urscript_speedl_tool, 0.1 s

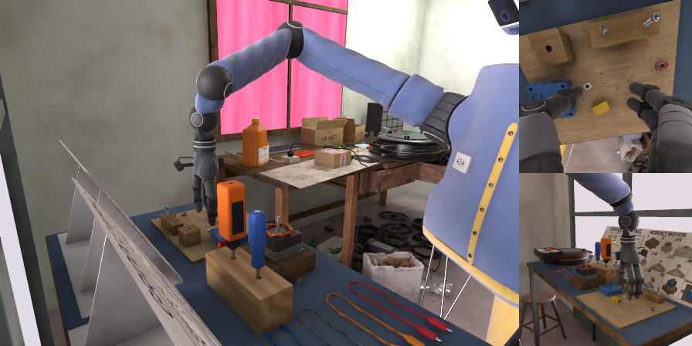R -150 346 870, -1 100 1, -37 -1 93, 77, tips 0 -50 177, 15 49 178, -15 50 178. Base. Camera 401, 0 26 97, 100 0 0

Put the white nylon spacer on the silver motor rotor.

speedl(in_tool([-0.001, -0.004, 0.065, 0.09, 0.02, -0.01]), a=5)
rq_move(125)
set_thumb([0.000, 0.000, 0.000])
set_index([0.000, 0.000, 0.000])
set_middle([0.000, 0.000, 0.000])
set_base([0.000, 0.000, 0.00])
